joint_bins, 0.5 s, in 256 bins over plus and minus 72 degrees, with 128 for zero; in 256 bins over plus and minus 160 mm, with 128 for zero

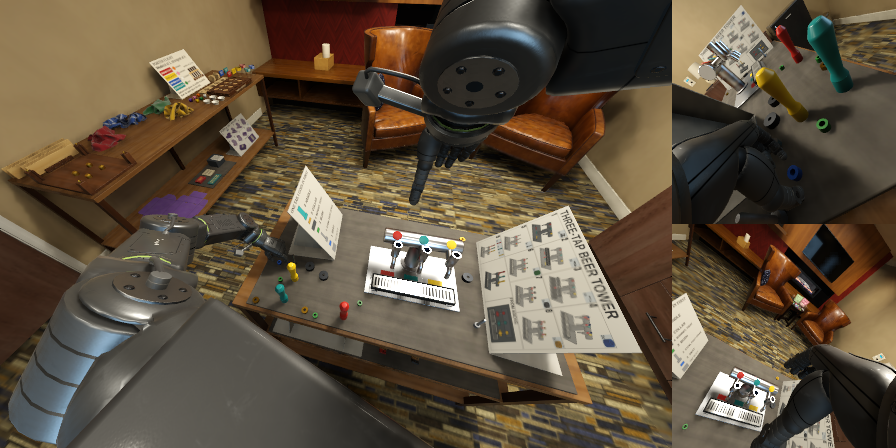R joints 149 9 -111 110 106 -67 94, 408 57 569, 0 0 -100, 100 0 0, 81, tips 13 -10 103, 18 89 104, 3 90 105, -11 90 102, -24 88 86. L joints 33 57 -76 47 143 -52 -118, 395 445 28, 0 0 -100, -37 93 0, 23, tips 12 -15 104, 12 -64 105, 6 -36 62, -8 -34 55, -18 -33 50. Torso joints 927. Base. Camera 121 41 773, 56 32 -77, 49 -87 0

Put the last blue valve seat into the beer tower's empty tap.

128 128 128 128 128 128 128 255 128 128 128 128 128 128 128 128 128 128 128 128 128 128 128 128 127 128 127 128 128 128 72 128 128 128 128 128 128 128 128 128 128 128 128 128 128 128 128 128 128 128
